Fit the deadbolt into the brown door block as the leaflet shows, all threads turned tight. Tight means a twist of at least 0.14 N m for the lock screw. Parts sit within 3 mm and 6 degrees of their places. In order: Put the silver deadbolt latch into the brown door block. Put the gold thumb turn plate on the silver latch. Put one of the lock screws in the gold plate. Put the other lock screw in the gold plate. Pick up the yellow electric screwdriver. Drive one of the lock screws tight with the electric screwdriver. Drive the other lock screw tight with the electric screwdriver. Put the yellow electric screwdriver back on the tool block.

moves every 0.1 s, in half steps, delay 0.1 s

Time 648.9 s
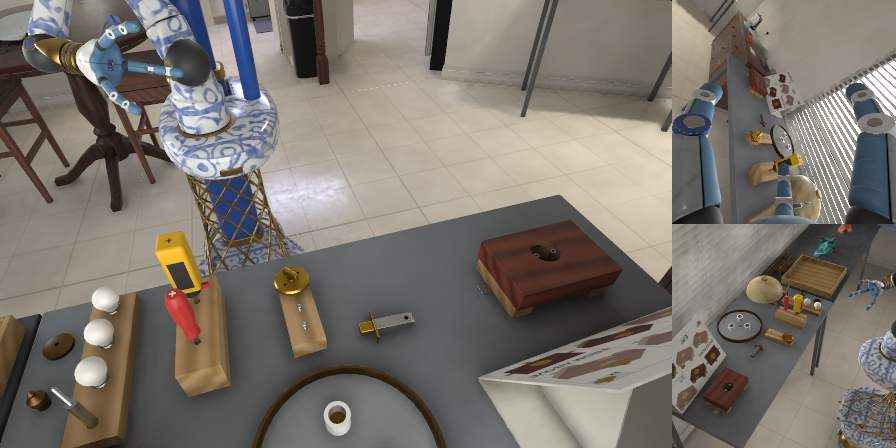C543 R406577440595508469474459413142t500418647i571541647m429541647e361525525

hold
B502501501
B508505503
B515511505
B523517508
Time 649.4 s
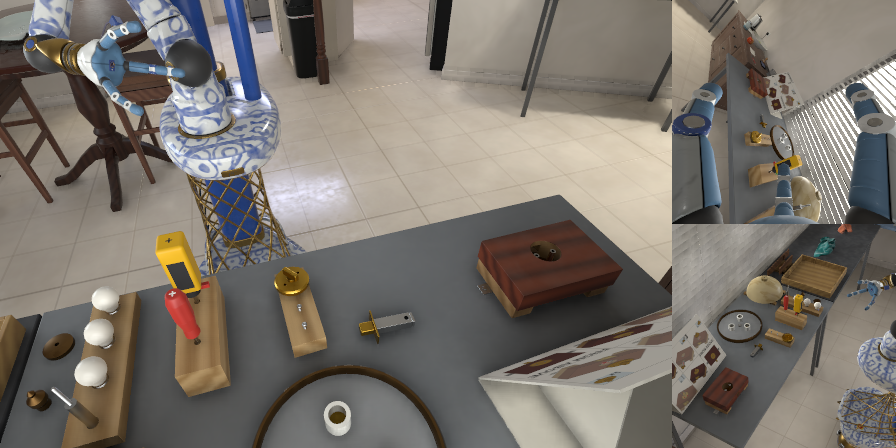C543 R409577438595507469475459412142t500418647i571541647m429541647e364525522

B530521511
B536525513
B540528515
B544531516
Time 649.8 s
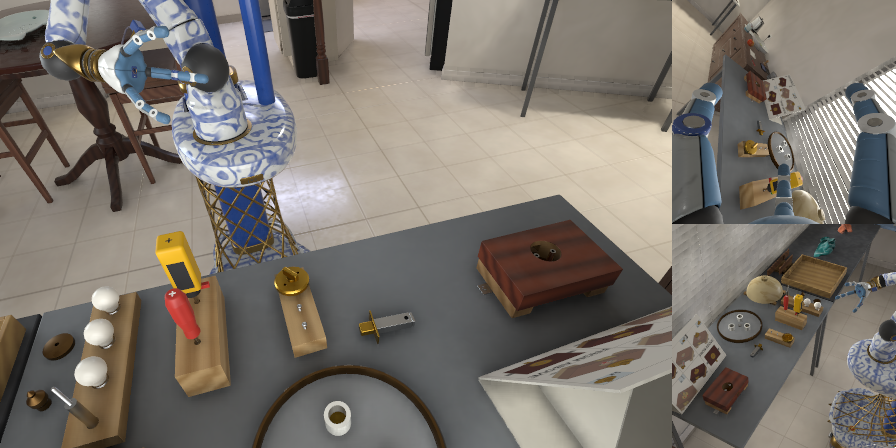C543 R428577428596508473479459412142t500418647i571541647m429541647e379525510

B547534517
B549535517
B549535518
B547534517
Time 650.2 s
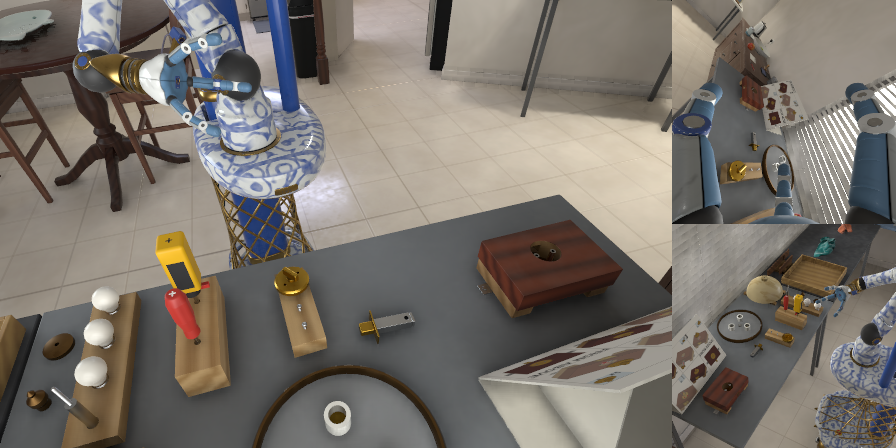C543 R454577414597508478483459411142t500418647i571541647m429541647e401525493

B545532517
B542530515
B538527514
B533523512
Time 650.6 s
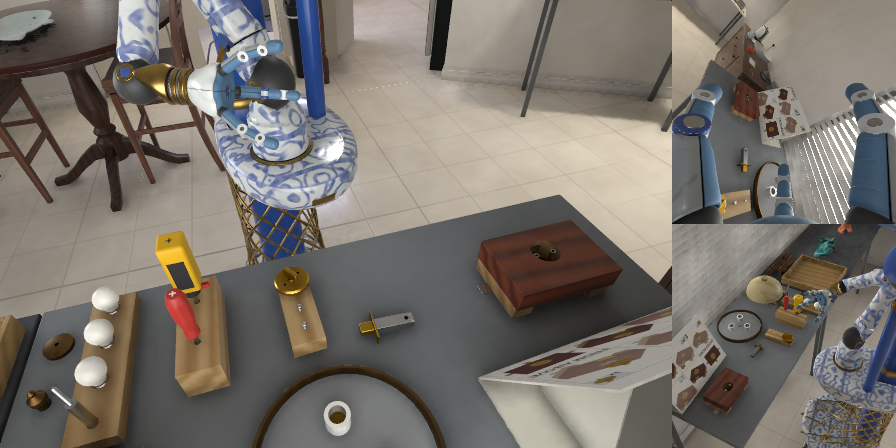C543 R478577403598508483488459410142t500418647i571541647m429541647e421525480

B526518509
B519513507
B511508504
hold
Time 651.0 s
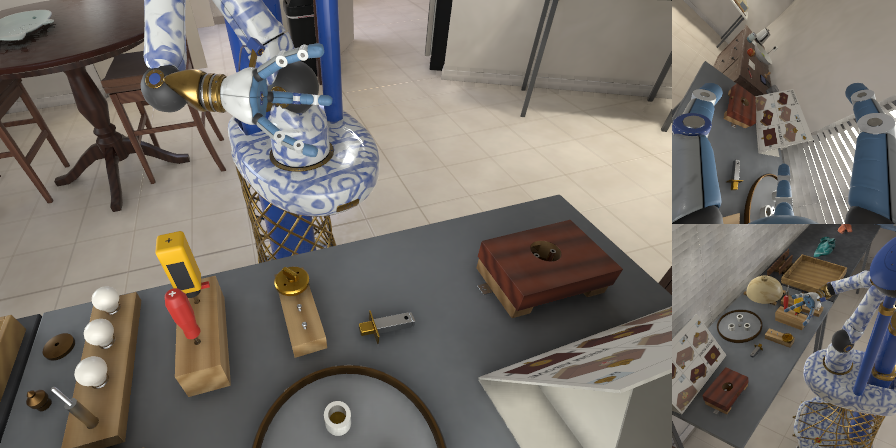C543 R489577399599508485490459410142t500418647i571541647m429541647e431525474

hold
hold
hold
hold
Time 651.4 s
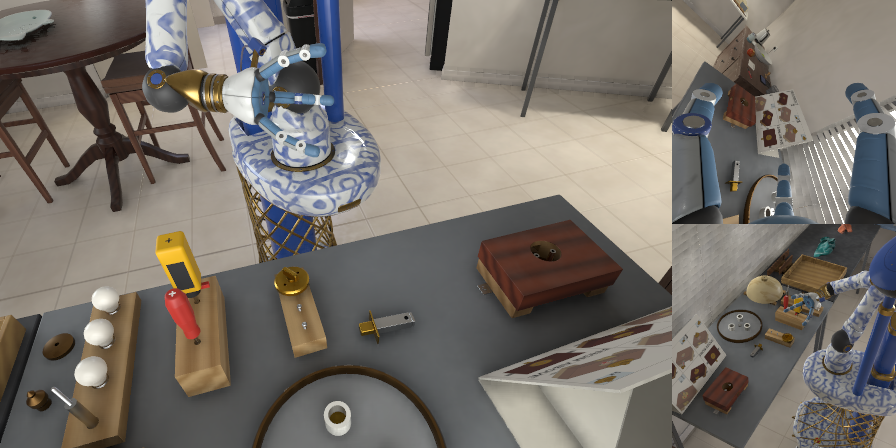C543 R489577399599508485490459410142t500418647i571541647m429541647e430525474

hold
R503506500503500506500t500503500i497499500m503499500
R507514498505500513500t500509500i493496500m507496500
R513522495508500521500t500512500i490494500m510494500
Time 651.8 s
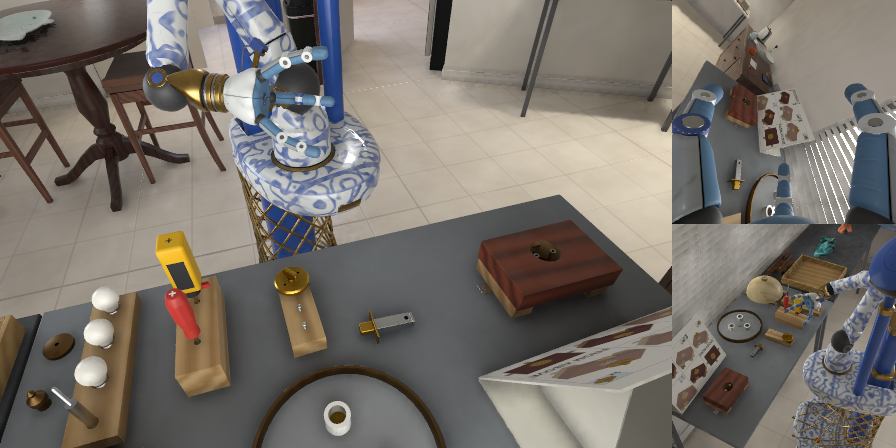C543 R489579399598512485492460409139t500422647i567539647m433539647e433524474

R514528494511498526500t500510500i491494500m509494500
R515538492513500533500t500507500i491495500m509495500
R515544489513502539500t500505500i491495500m509495500
R514546488513502542500t500505500i491495500m509495500
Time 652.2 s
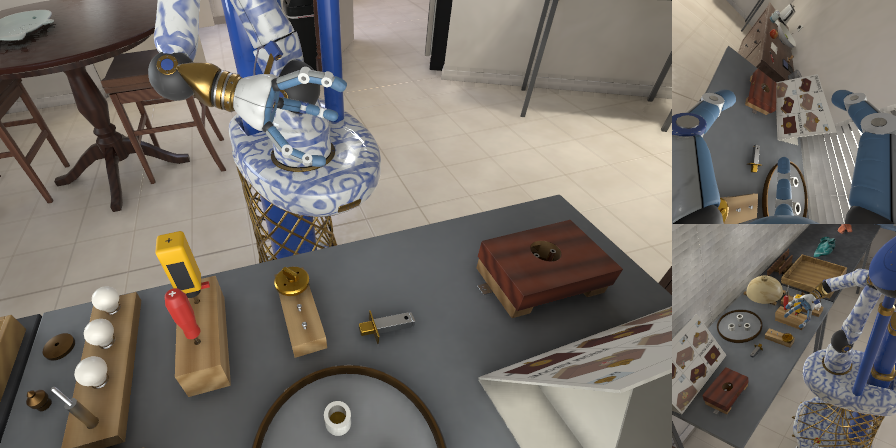C543 R492587397592537487500467406113t500434647i555532647m445532647e445519471

R508548486515504543500t500506500i491495500m509495500
R505548483515506543500t500507500i491495500m509495500
R502548480512508543500t500508500i491495500m509495500
R500548476508508545500t500508500i490494500m510494500
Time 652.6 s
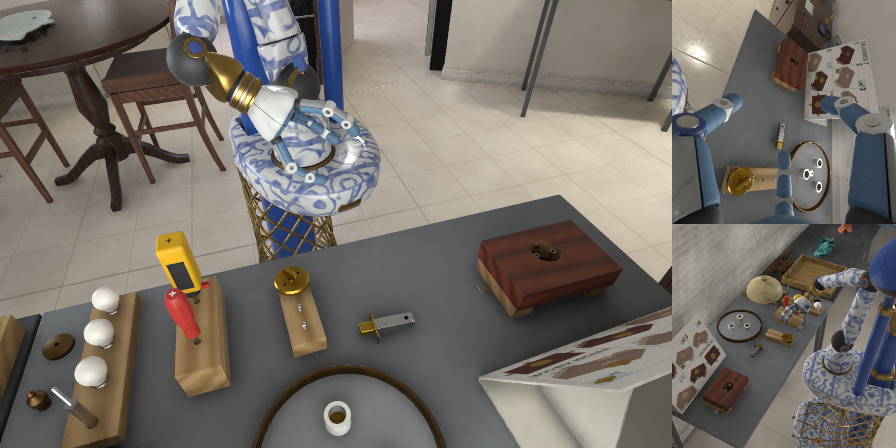C543 R493599393574566489506478403090t500443647i544526647m456526647e454516469

R497548473506508544500t500508500i490494500m510494500
R497546470503510544500t500508500i490494500m510494500
R499546466500510544500t500508500i490494500m510494500
R501548460498510544500t500511500i495497500m505497500
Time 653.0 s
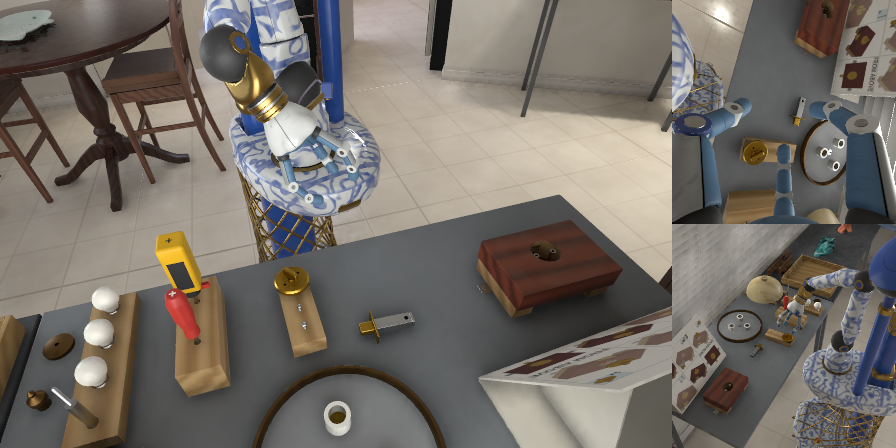C543 R492610386547587487506483402065t500453647i532519647m468519647e461514464

R504550455496510543500t500512499i496498499m504498499
R514548453490508537500t500502499i497498499m503498499
R523546451487506532500t500507498i488493496m512493496
R535544453488504525500t500502500i499500500m501500500
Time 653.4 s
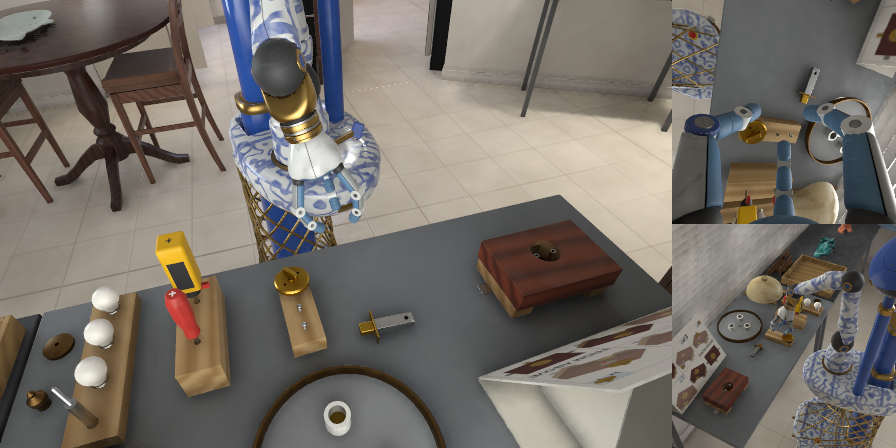C543 R494620375520596480505478403049t500462646i526515646m474515646e473514454

R542542457487502518500t500504501i503502501m497502501
R547538464488500510500t500501500i501501500m499501500
R550534470487498505500t500502501i503501501m497501501
R547534475489498500500t500502500
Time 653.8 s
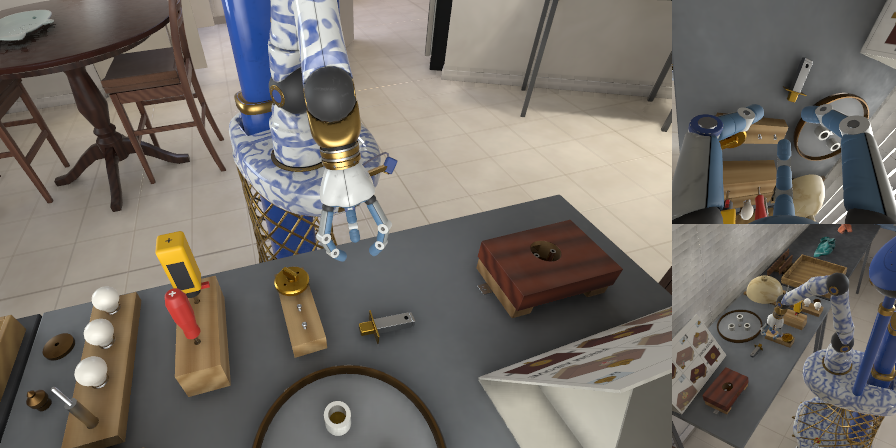C543 R504629367511595471507470405047t500466646i526515646m474515646e485517445

R540536480493498499500
R529540480501498501500
R519546479509498502500
R513550482513500504500
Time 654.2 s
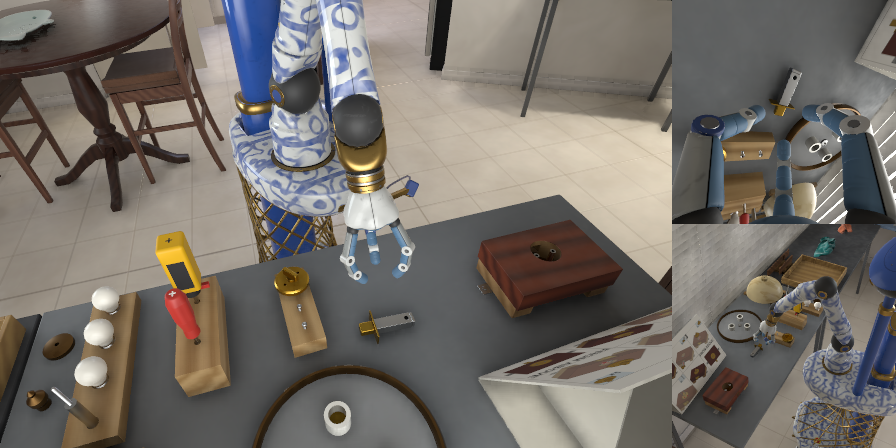C543 R511638362511595472509471405050t500467647i528516647m472516647e494521436

R508550483516500504500
R508546483516500504500
R506542484514500505500
R504534487512500505500
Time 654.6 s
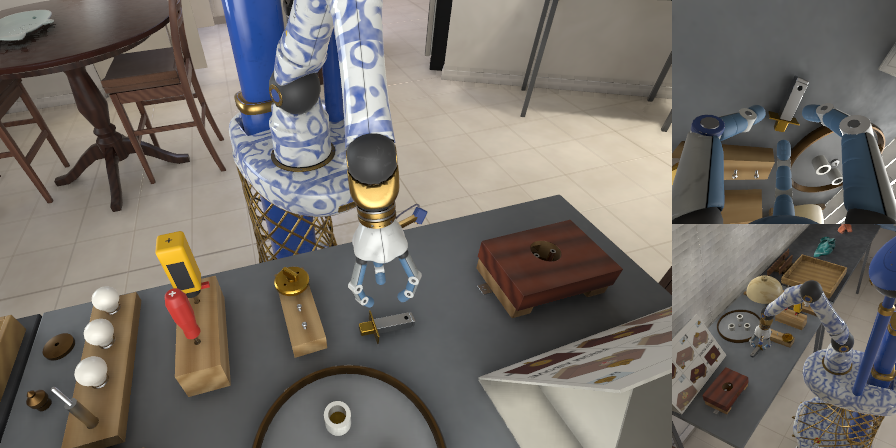C543 R513649358507598483510483402050t500467647i528516647m471516647e501529424

R504526490507500504500
R503514494
hold
hold
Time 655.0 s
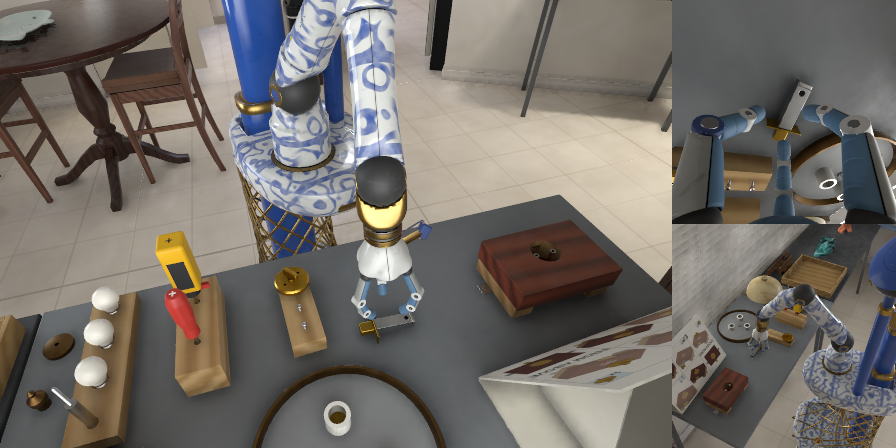C543 R513653357505599487510486401050t500467647i528516647m471516647e504532421

hold
hold
R498504487507500501500
R495508473513500504500
R491514465517500505500
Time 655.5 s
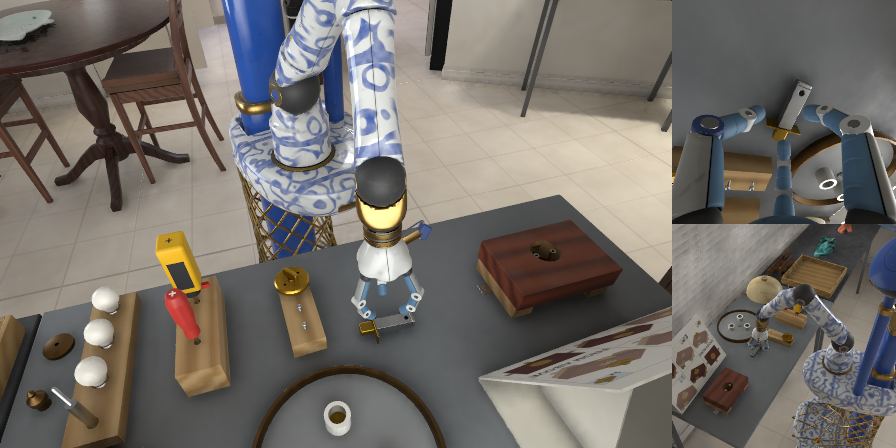C543 R513653355504599490510490401050t500467647i528516647m471516647e505534418

R493516466519500506500
R495522479
R498528493
R500528500500500500500
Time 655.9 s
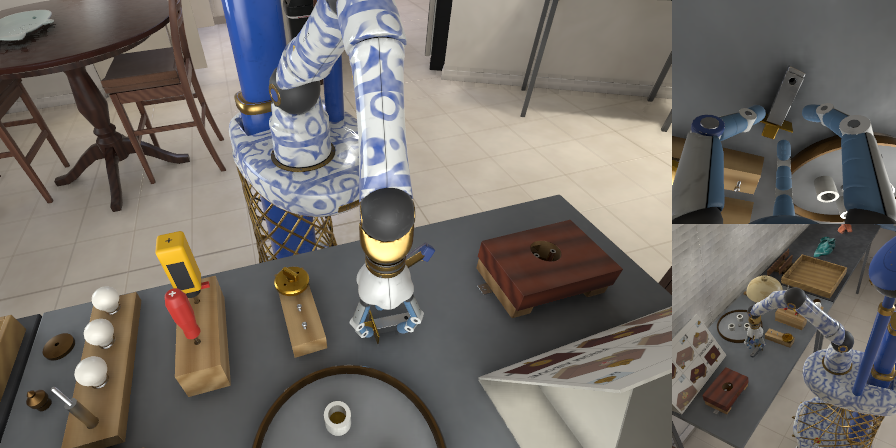C543 R512657350500600500510500401050t500467647i528516647m471516647e507542410

R500524500
R500516500
R500506500
R500502500
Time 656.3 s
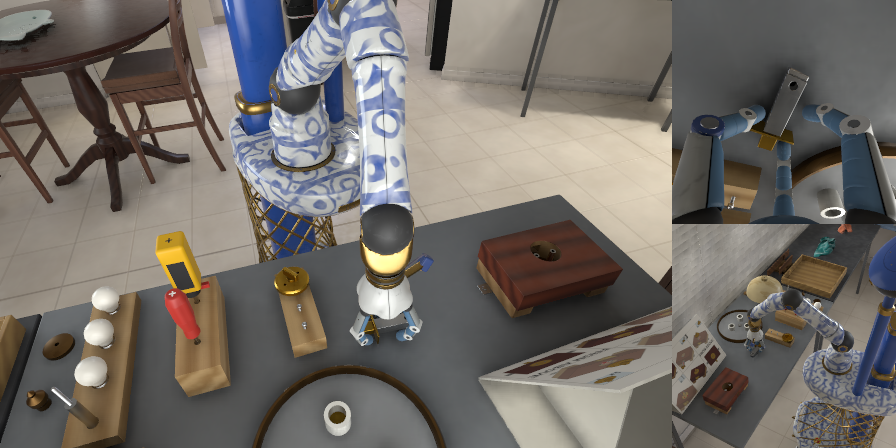C543 R512662350500600500510500401050t500467647i528516647m471516647e507544408

hold
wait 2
Rt500505500i495498500m505498500
hold
Rt500505500i495497500m505497500
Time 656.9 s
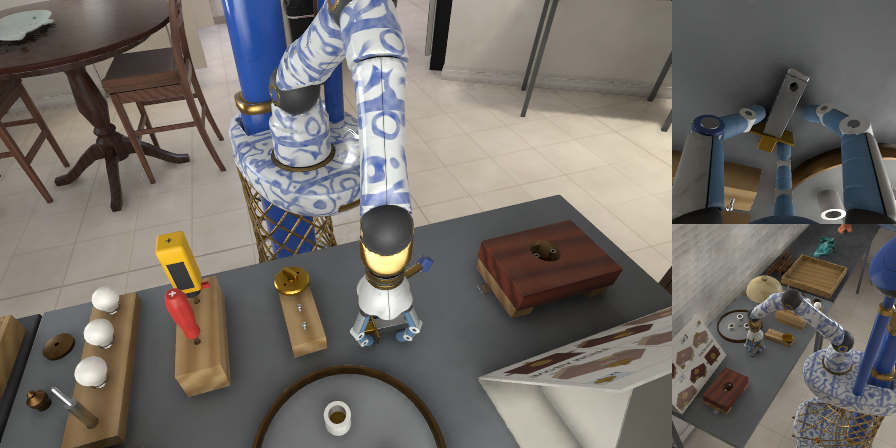C543 R512662350500600500510500401045t500470647i526515647m474515647e507544408

Rt500505500i495497500m505497500
Rt500505500i495497500m505497500
Rt500505500i495497500m505497500
Rt500499500i495497500m505497500
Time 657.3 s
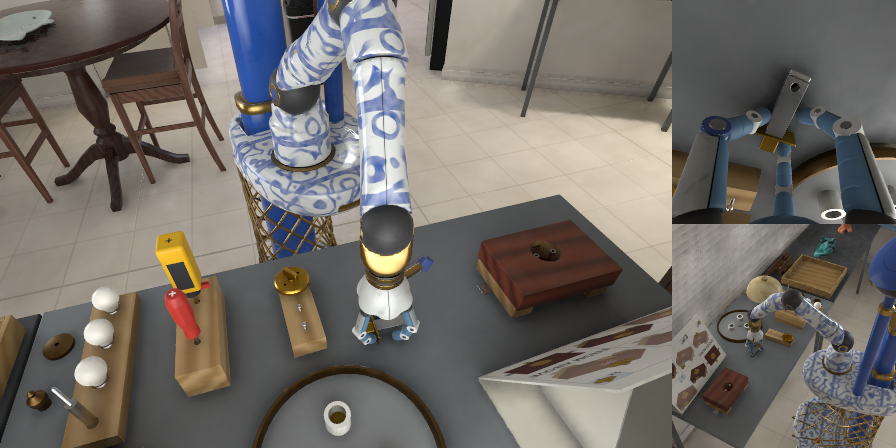C543 R512662350500600500510500401033t500475647i520512647m479513647e507544408

Rt500499500i495497500m501499500
Ri495497500m500499499
Ri495497499
Ri495497500
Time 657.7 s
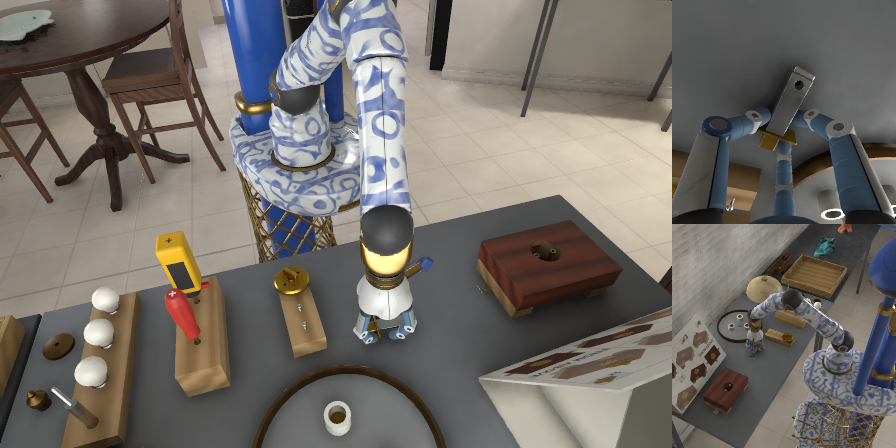C543 R512662350500600500510500401028t500474647i515509647m481511647e507544408

Rt500502499i498499499m502499499
Rt500514494i486491491m516491492
Rt500525488i473484479m529483481
Rt500532482i468480471m534479473
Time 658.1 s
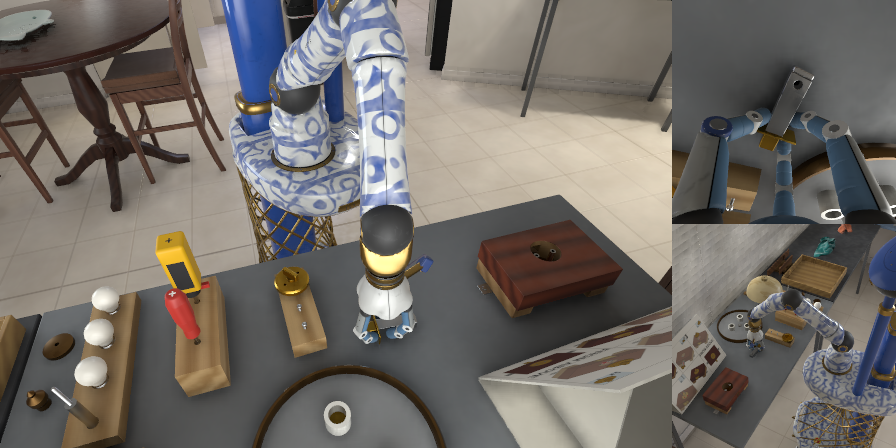C543 R512662350500600500510500401019t500476646i508507644m485511645e507544408

Rt500532481i476481477m528479476
Ri481480480m526479478
Rt500532481i481479480
Ri482478480m525478477
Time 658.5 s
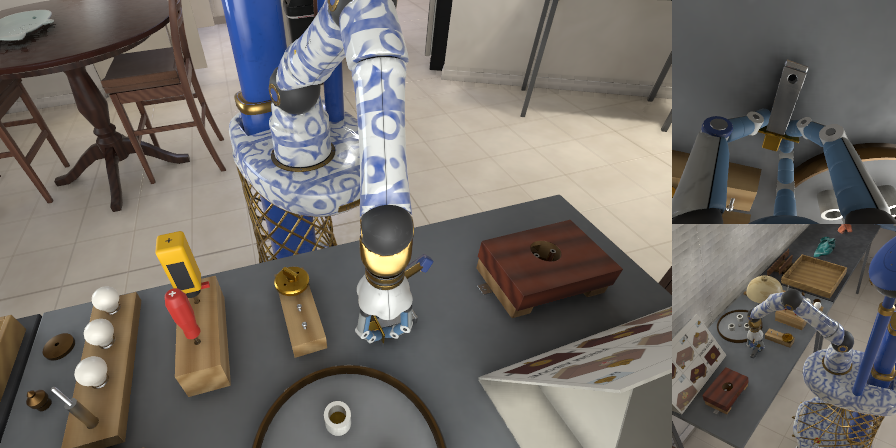C543 R512662350500600500510500401015t500476646i503507642m489510644e507544408

hold
Rt500531482i483478480m525477477
R501490501
R503474503500502500500i484477481m524477478
R515462519493510496500
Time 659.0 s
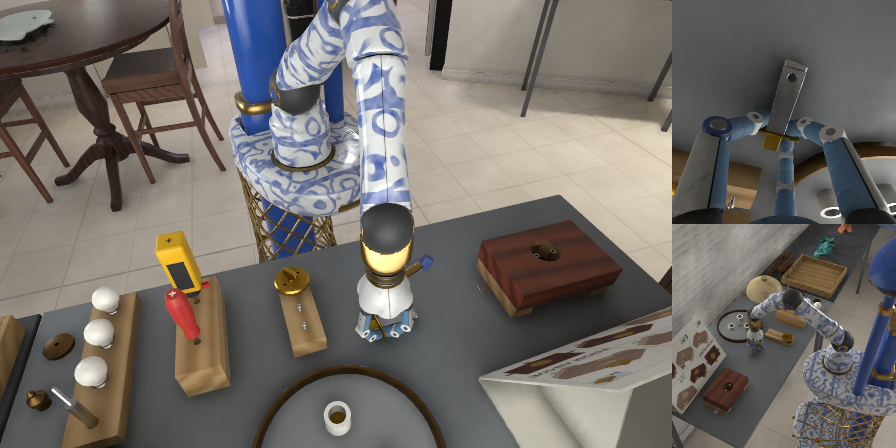C543 R512660350500600500510500400015t500476646i503507642m489510644e507542410

R534456545480522490500
R551456569468534482500i485477482m523477478
R557458583462544470500
R558460591475550469500t500532481i486476483m522477479
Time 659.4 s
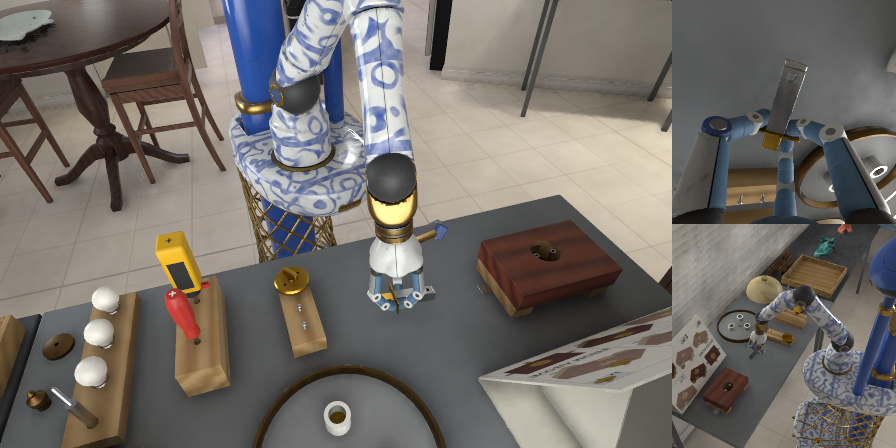C543 R523651363513596477484479404015t500476646i503507642m489509644e503528428

R558462594496554472500
R563470594513556474500i487476484
R566476593520558475500
R568480592522558476500i489476484m521477479
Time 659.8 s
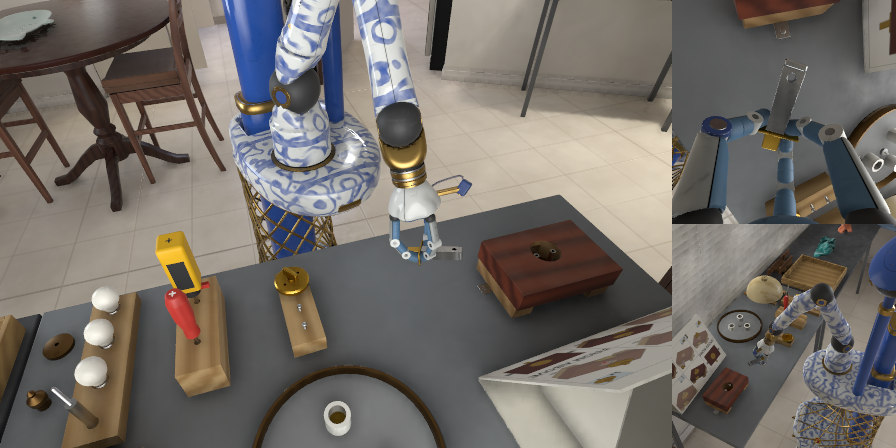C543 R537644384522594473442490419014t500475646i503506642m489509644e501521445

R572486590523558478500e515496563
R577494587526558478500i490475485m520476480e525502556
R583502584526556481500e532508548
R590510577528554493500e560526556
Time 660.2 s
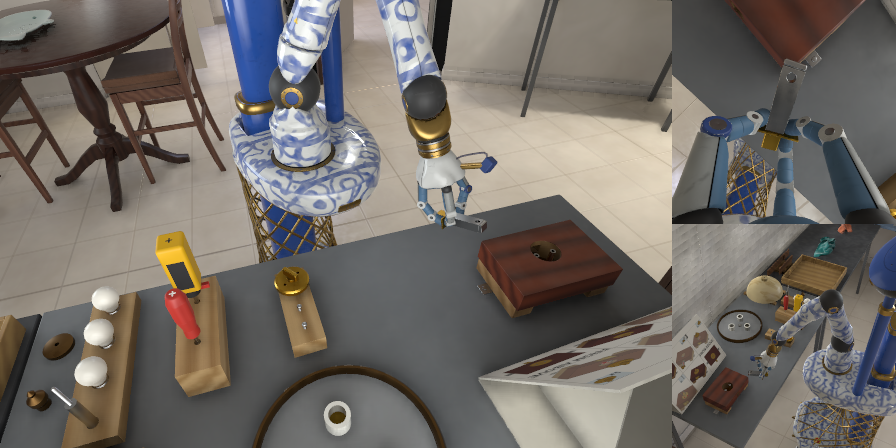C543 R554642403527594480413515453014t500475646i503506642m489508644e506521458

R596520570532552510500t500534480i491475486m519477481e598554571
R597526557529548519500
R588530540522540520500i492475486m519476481
R566532520513528515500
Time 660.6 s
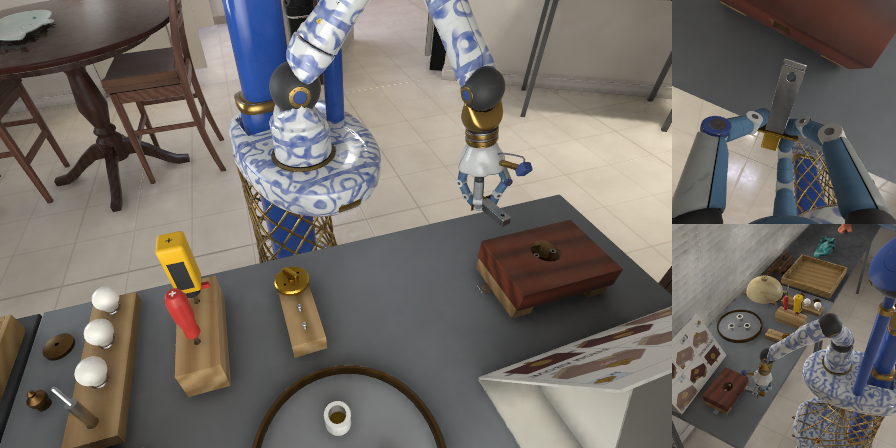C543 R574648416510599493401510489014t500475646i503506643m489508644e528536472

R538530497506514505500i493475487m518476481
R515520487
hold
hold
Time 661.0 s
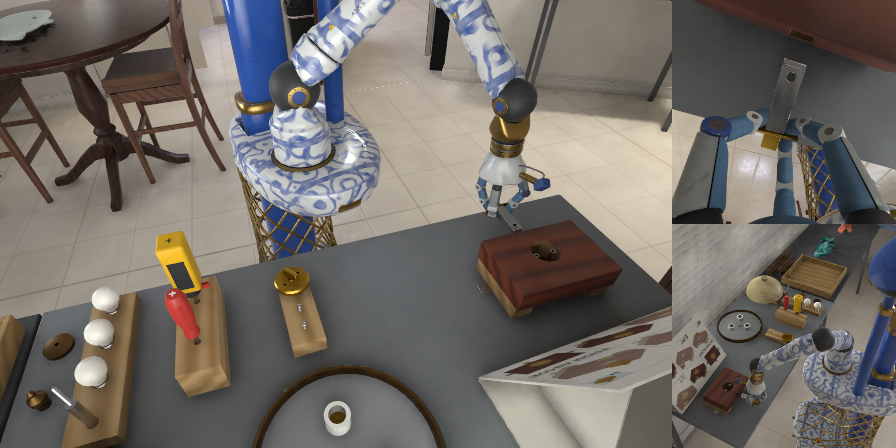C543 R579653415507600495400507496014t500475646i503505643m489508644e535542471

Rt500534479i494476488m517475481
hold
hold
R500498497
R501498493499500499500
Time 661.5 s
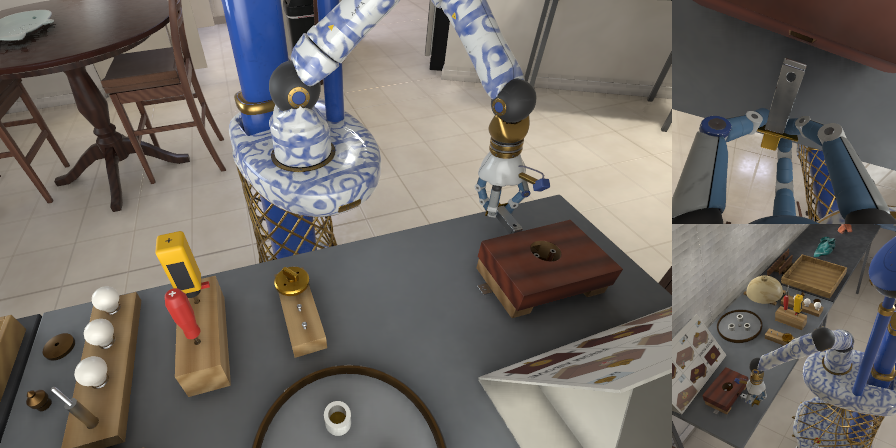C543 R579652415508600495400507496014t500474646i503505643m489508644e534542471

R504498490497500497500
R504498490
R504498490499500499500
R504498490497502497500i495477489m517474482
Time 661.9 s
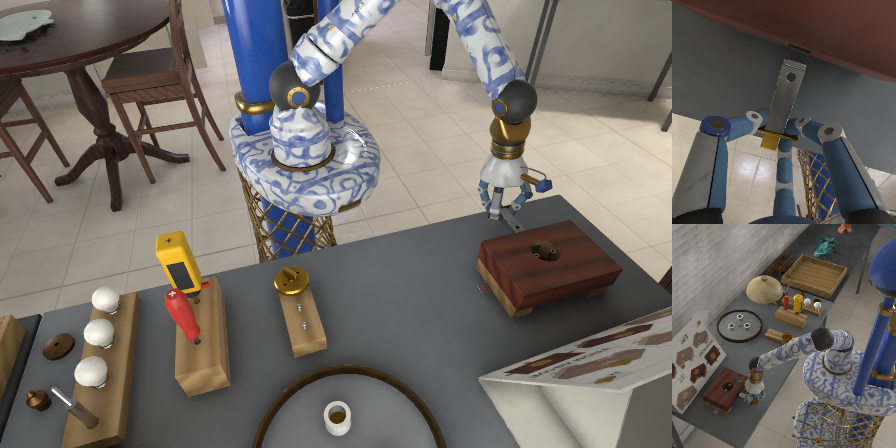C543 R580652413509599493400509496014t500474646i503505643m489508644e535542470

R504498490
R502498489
R502500489
R501500490
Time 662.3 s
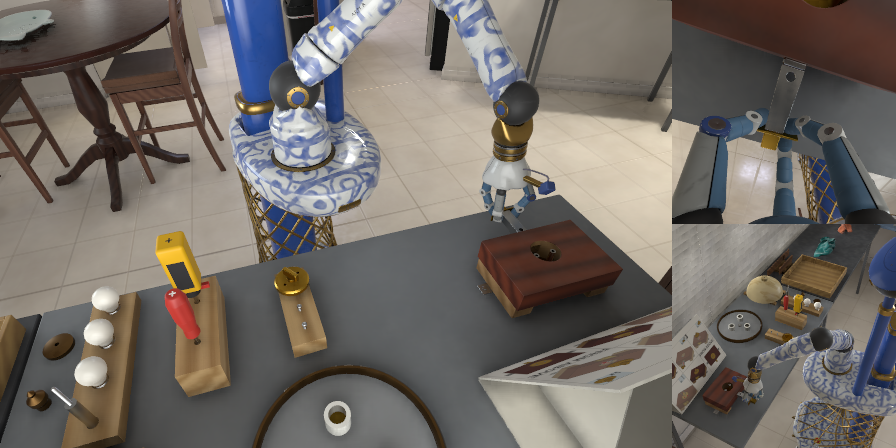C543 R581652410510599492401509496014t500474646i504505643m489507644e535543469

R501498490
R502498489
R504498490
R504498490t499535478
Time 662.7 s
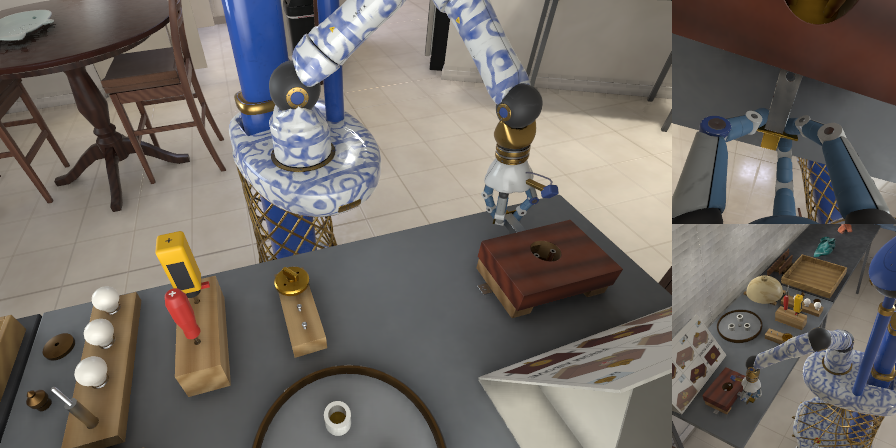C543 R581652408510599492401509496014t500474646i504505643m489507644e536543467

R502498489
R502500489
R502500489
R502498489
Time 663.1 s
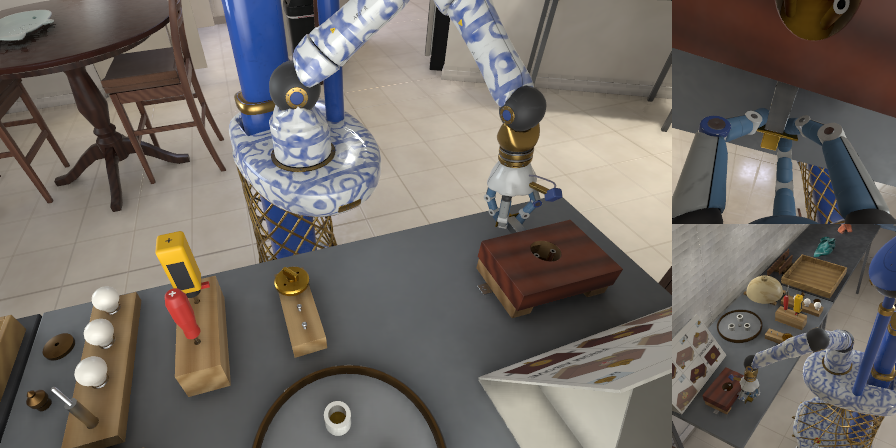C543 R582652406510599492400509496014t500474646i504505643m489507644e537544466

R502498489
R502498489
R502498491
Rt499536478i496478490
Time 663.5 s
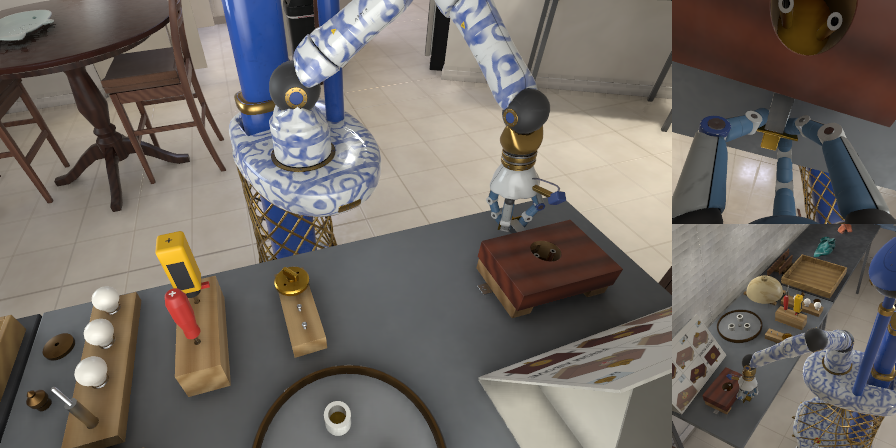C543 R582652404509599492400509496014t500474646i504505643m489507644e538545464

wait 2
Rt500520491i497489496m510487492
Rt500499500i499500500m501500500
Ri501500500m499500500
Rt500499500i502501500m499500500
Rt500499500m498500500
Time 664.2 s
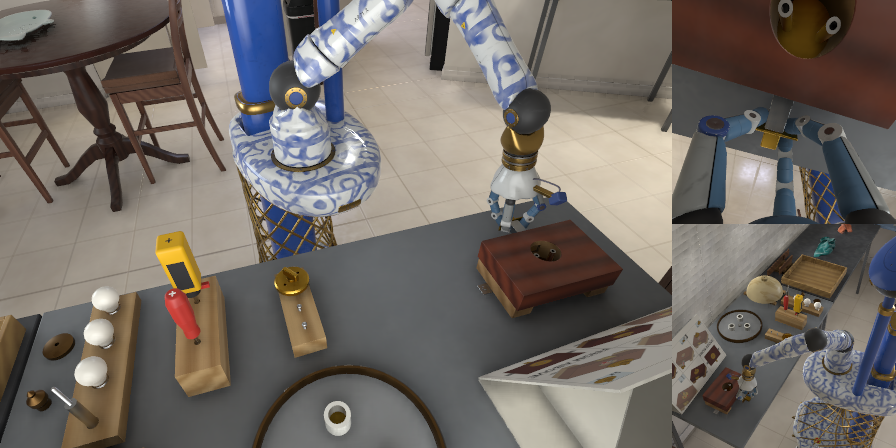C543 R582652404510599492401509496018t500471646i505506643m488509645e538545464

Rt500498500i503501500m498501500
Rt500499499m498500499
Rt500499499
hold
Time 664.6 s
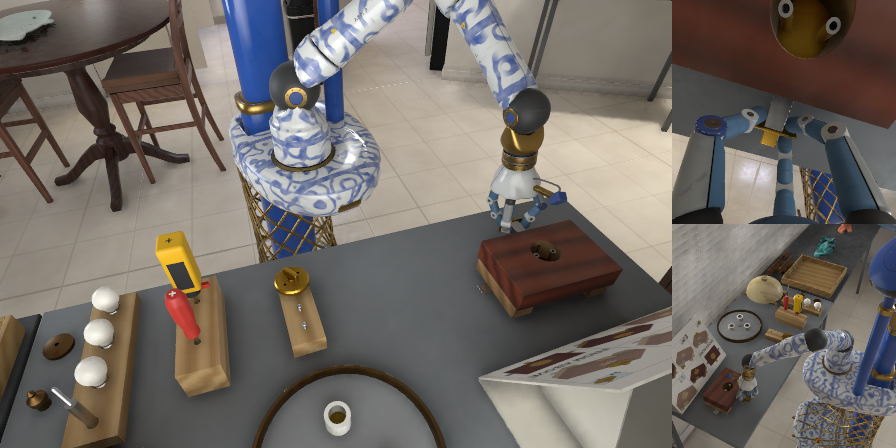C543 R582652404510599492401510496023t500469646i508507643m485509644e538545464

hold
Rt500502500
Rt500503500
Rt500504500
Rt500504500
Rt500504500
R500488500t500501500i506503501m493503501
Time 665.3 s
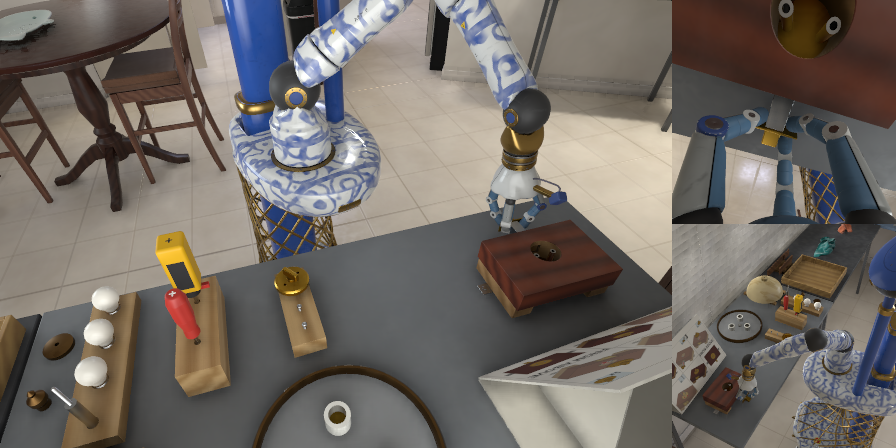C543 R583652404510599492401510496021t500472646i508507643m486510644e538545464

R500468500t500499500i514506502m490504502
R501462517493494502500i514506502m489504502
R502474548482484505500i510504502m494502502
R503494573469476507500t500501500m498501501e480496601
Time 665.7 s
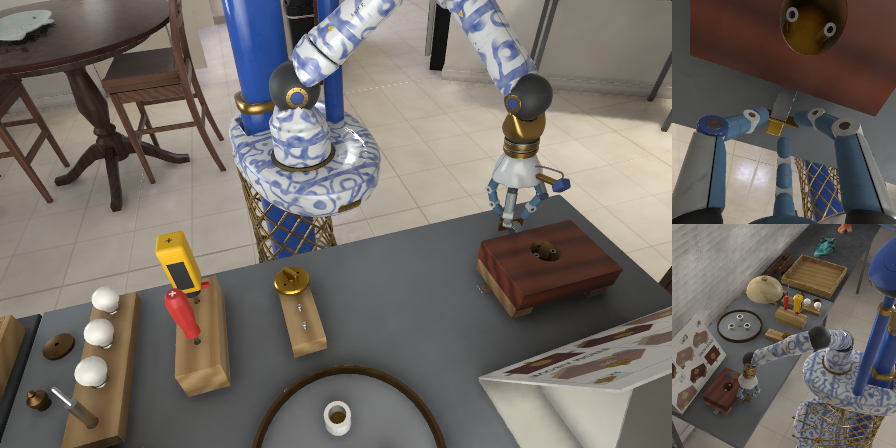C543 R583646408509599486401508490039t500472646i521513646m475514646e534541471

R504512588461472507500i503501501e481514624
R504528572468476506500m501499500
R501542534485488505500
R504540493t500499500
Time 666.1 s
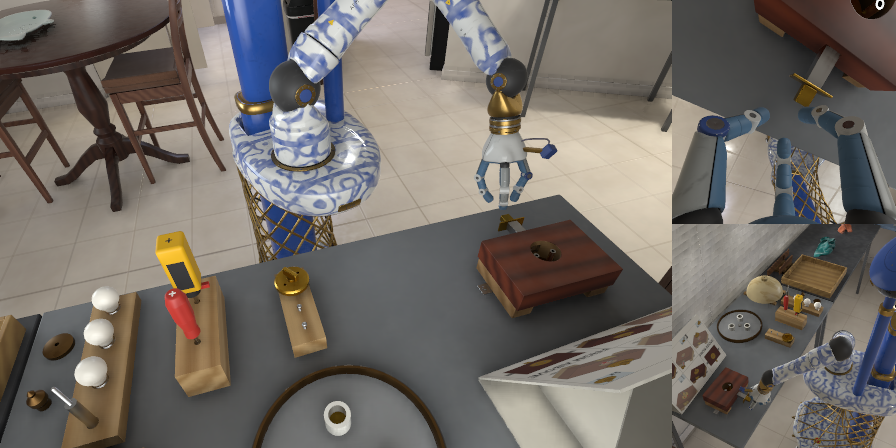C543 R584651422509594467404500473039t500473646i524514647m475514647e532545490

R510520468
R511504458
R512502454i508501502
R512504457i514503505
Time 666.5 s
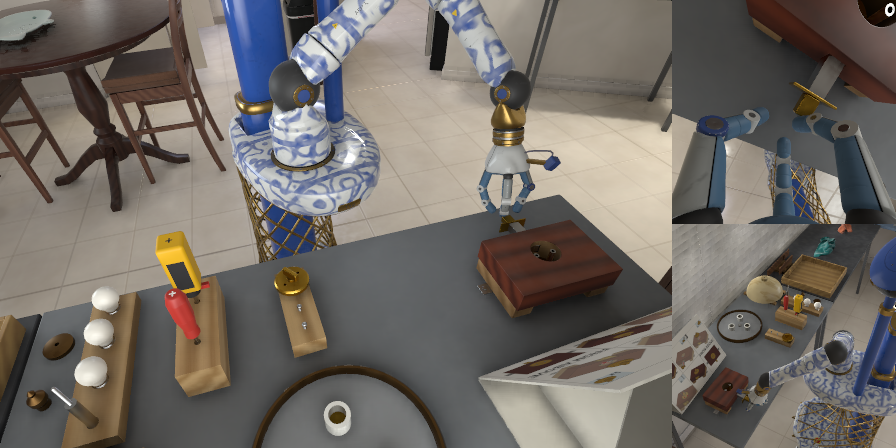C543 R586653415508594467404499474034t500472646i514512643m476514647e536548486

R509504467501500499500i516503505
R505504477i519505506
Ri510502502
Ri509501502
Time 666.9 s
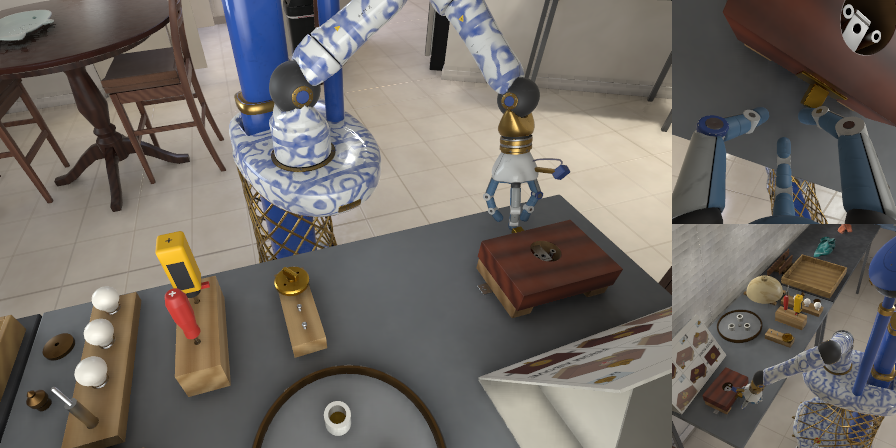C543 R587654411509594467403500474040t500472646i523514646m476514647e538549482

R500500494
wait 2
R487492502t500502500i503499501m502499500
R469482504503496497500i498498500m504498499
R434476489508490491500t500511496i483492493m515492493
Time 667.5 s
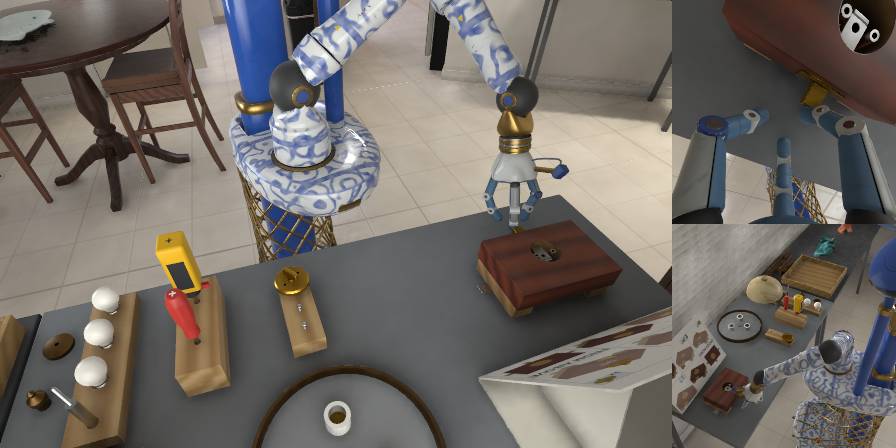C543 R585653411509594467404500474040t500473646i526513647m477513646e535545482

R404474469514484485500t500520491i472485485m525486486
R389472455515482481500t500499501i502501501m497502502
R387470448511480483500
R389470444501480493500
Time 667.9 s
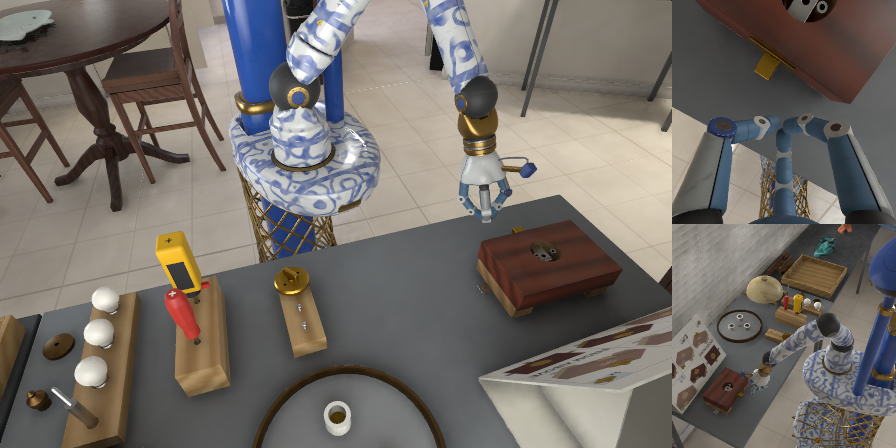C543 R565647404524594477408514463014t500482643i512506642m488507642e514525457

R390470439493482505500
R391474438489482512500
R390478439488482516500
R388478438489482517500
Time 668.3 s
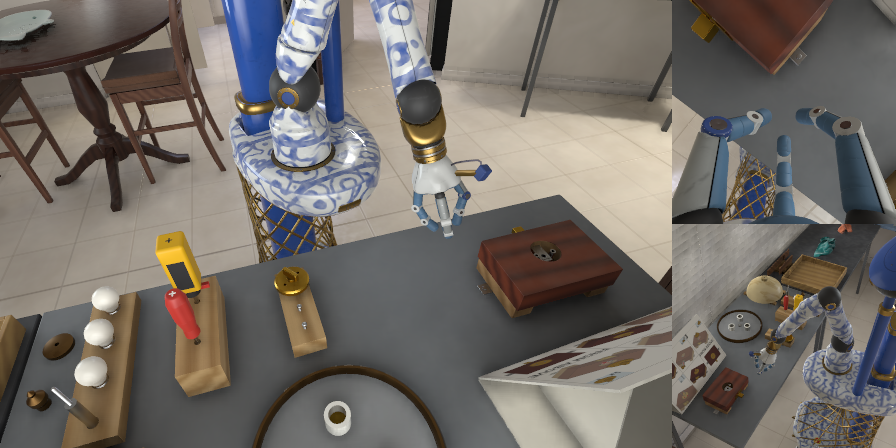C543 R540641391525594475414509449033t500475646i522512646m479512647e498519451

R387480440489482517500
R384484443490484520500
R383488447491484522500
R381492453492482520500
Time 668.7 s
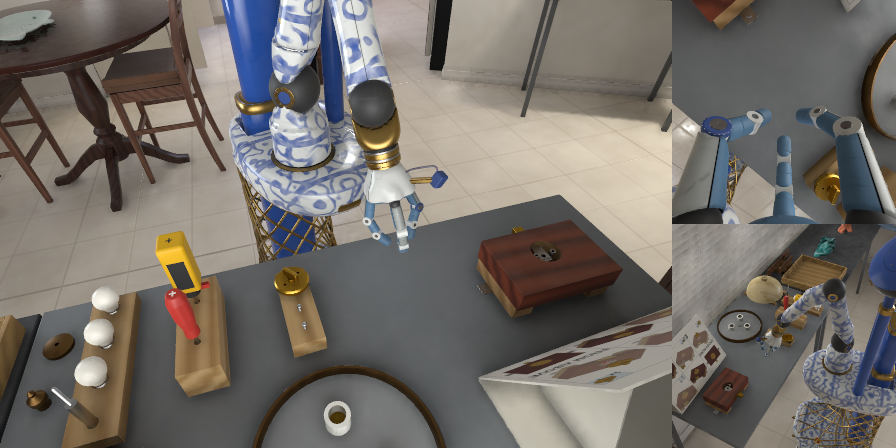C543 R515636379516594471422494438034t500475646i522512646m478512647e488517448

R377496460498484517500
R374500468505484510500
R374506477513482501500
R376514490518482492500
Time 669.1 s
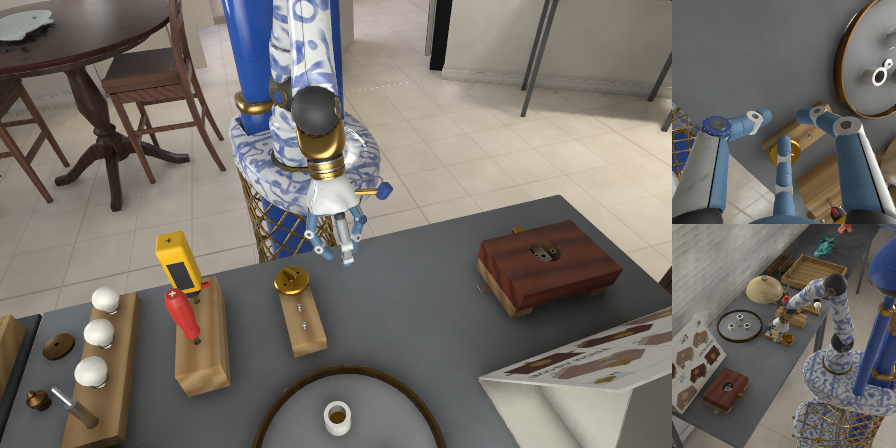C543 R488636371512595473432488428034t500475646i522512646m478512647e482517442

R388520500516484488500e487518434
R422524505508490491500e492518444
R459526506503494497500
R485518505
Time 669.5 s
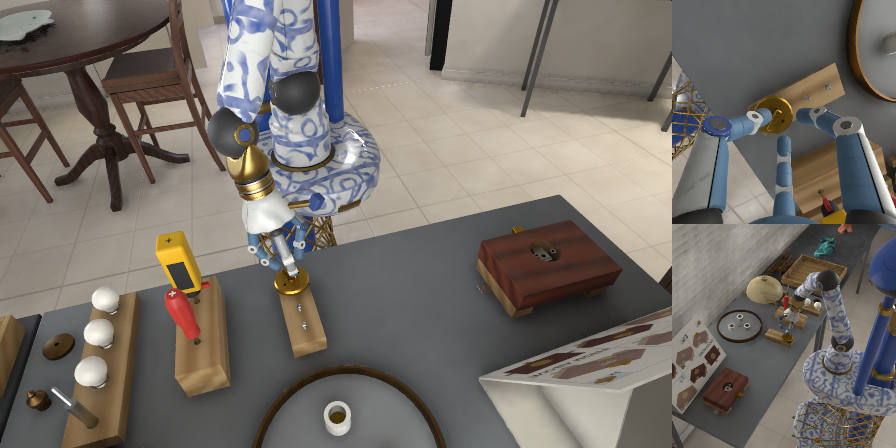C543 R468640372521596484439500421034t500475646i522512646m478512647e480520430

hold
hold
hold
hold
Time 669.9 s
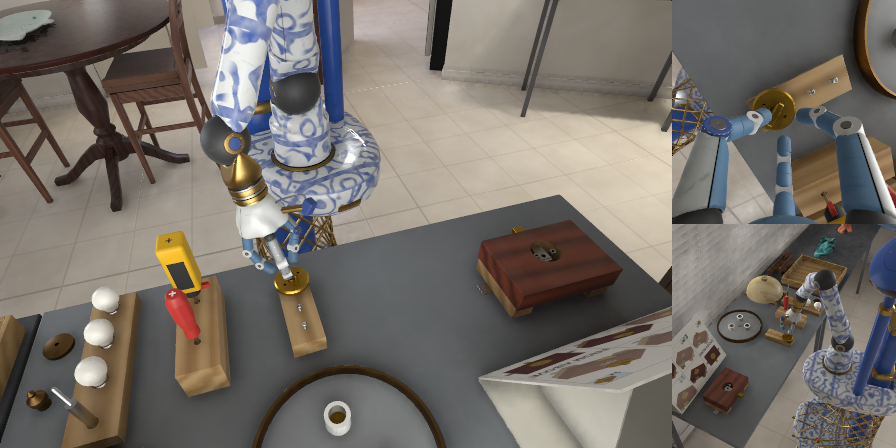C543 R467642372521597484439500421034t500475646i522512646m478512647e480521430

R499508507
R499516510501502501500
R502526504
R506532497
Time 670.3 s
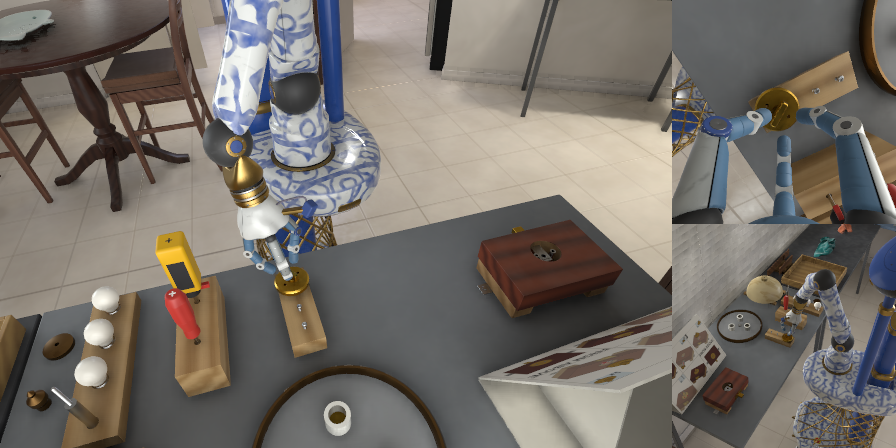C543 R467645374520597485439500421034t500475646i522512646m478512647e480522427

R506524497
R501510499
hold
R501500499
